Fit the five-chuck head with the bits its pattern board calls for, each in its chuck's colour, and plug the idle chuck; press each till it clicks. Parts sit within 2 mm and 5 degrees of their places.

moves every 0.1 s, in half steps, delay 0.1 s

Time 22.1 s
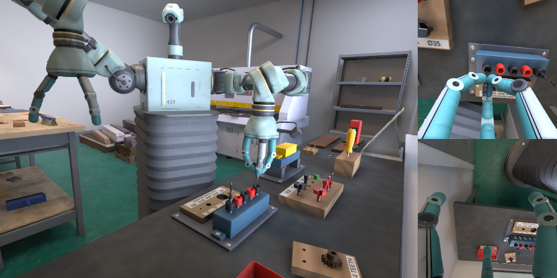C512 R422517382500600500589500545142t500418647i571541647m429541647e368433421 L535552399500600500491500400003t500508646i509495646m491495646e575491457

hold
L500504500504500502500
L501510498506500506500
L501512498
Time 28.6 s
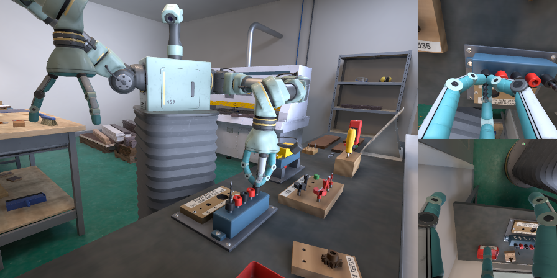C512 R422517382500600500589500545142t500418647i571541647m429541647e369433420 L535560398498600502491502400002t500506645i509494645m490494645e573496456

hold
L502512505t500494497i490506495m510506495
L502504505t500501500i499500500m501499500
L500492509t500505502i502495501m498495501
L500480509t500505501i503494501m496494501
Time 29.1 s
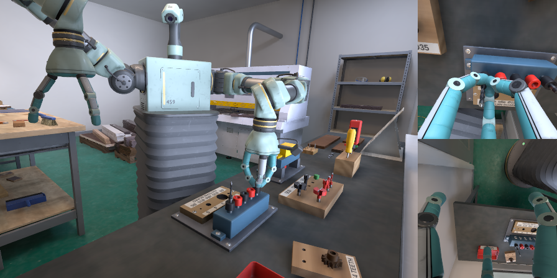C512 R422517382500600500589500545142t500418647i571541647m429541647e369433420 L535561397498600502491502400000t500504644i508498644m491499644e573497456

L500458509t500507501i504494501m496494501
L503434506t500513501i509493501m492491501
L520414509i509495501m492493501
L542406515t500508501i505498501m496497501
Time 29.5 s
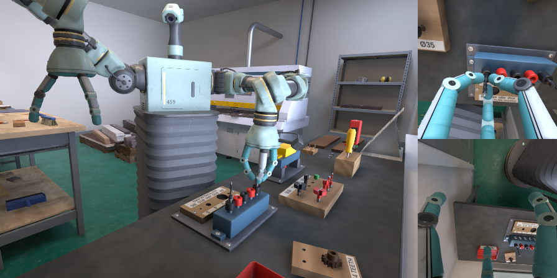C512 R422517382500600500589500546142t500418647i571541647m429541647e368433421 L535556398498600502491502400015t500513645i514491646m485492646e574493456

L575418526
L604438535498500499500t500502500
L624464543t500501500
L630480544496500498500
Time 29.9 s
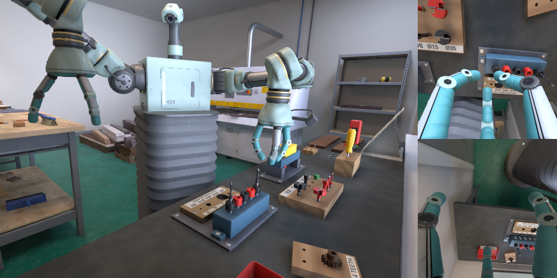C512 R422517382500600500589500545142t500418647i571541647m429541647e368433421 L545542401498600502491502400027t500521646i519489647m481489647e579484463

L632498545
L631508543
L630524542499502497500
L623538541497502496500
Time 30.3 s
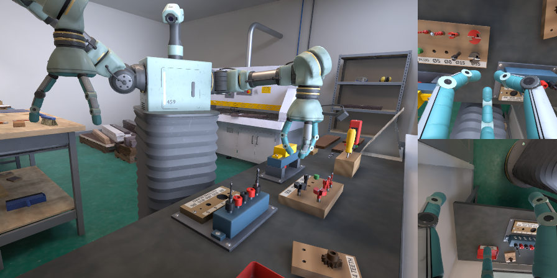C512 R422517382500600500589500546142t500418647i571541647m429541647e368433421 L571541409498600501491500400027t500522646i519489647m481489647e590482478

L611558538
L596572533
L565576523
L535570514
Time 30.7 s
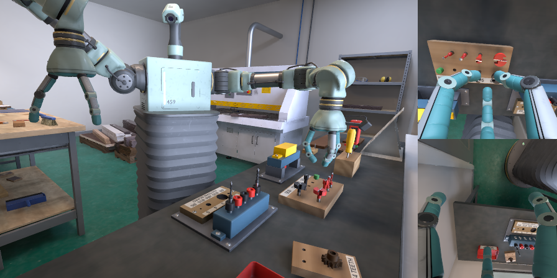C512 R422517382500600500589500545142t500418647i571541647m429541647e368433421 L589551415499600500490500400027t500522646i519489647m481489647e595488486

L511546506
hold
hold
hold
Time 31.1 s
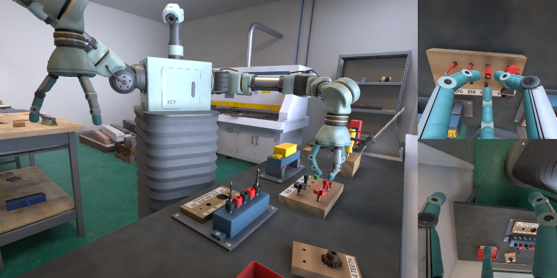C512 R422517382500600500589500545142t500418647i571541647m429541647e368433421 L592559415500600500490500400027t500522646i519489647m481489647e595491486

hold
hold
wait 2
L497498501
hold
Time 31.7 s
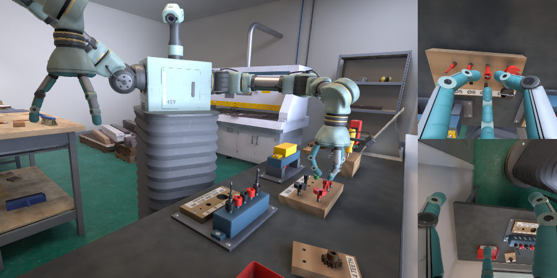C512 R422517382500600500589500546142t500418647i571541647m429541647e368433421 L592559415500600500490500400027t500522646i519489647m481489647e595491486

hold
hold
L498512504t500497501i496502500m504502500
L498526504t500496501m505503500
L498534504501498498500t500495500i495503500m505503500
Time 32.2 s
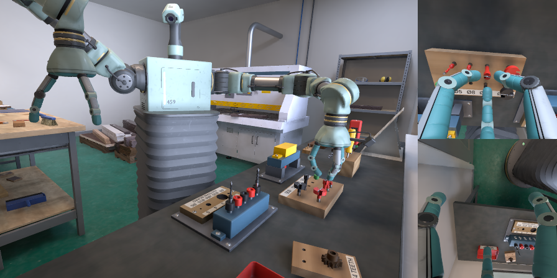C512 R422517382500600500589500546142t500418647i571541647m429541647e368433421 L592560415500600500490500400026t500521646i518490647m481489647e595492486

L499530502t500494500i495503500m505503500
L499518502t500494500i495503500m505503500
L499508502500500500500t500495500i495503500m505503500
Lt500499499i498501499m502501499
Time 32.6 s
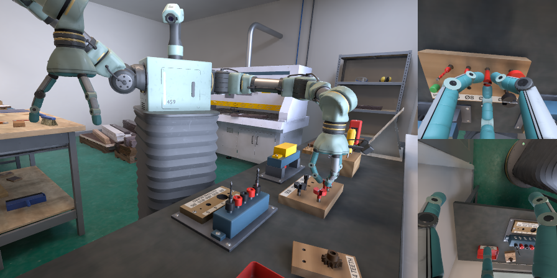C512 R422517382500600500589500545142t500418647i571541647m429541647e368433421 L592565415501600500491500400013t500514647i513493647m487493647e594495485

Lt500494497i492505495m509505495
Lt500488493i485509490m516509490
Lt500484492i481511488m520511487
Lt500485492m519511487
Li482510488
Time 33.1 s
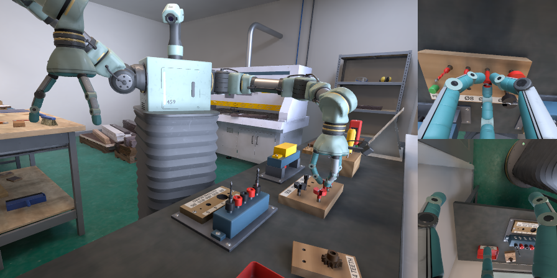C512 R422517382500600500589500545142t500418647i571541647m429541647e368433421 L592565415500600500491500400009t500512646i511494646m489493646e594495485

L498484504
L498462504m518511488
L496432500
L487404495
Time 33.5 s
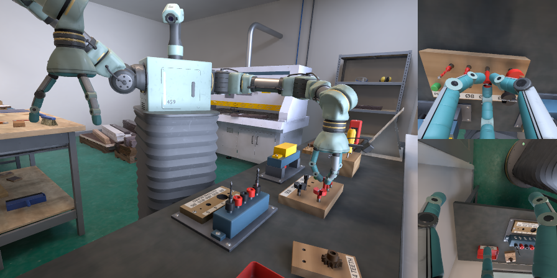C512 R422517382500600500589500545142t500418647i571541647m429541647e368433421 L591562415500600500491500400008t500512646i511494646m489493646e594494485

L466392487500498500500
L437394473500494500500
L412410460500490500500e469460447
L395428451500484500500e460474434
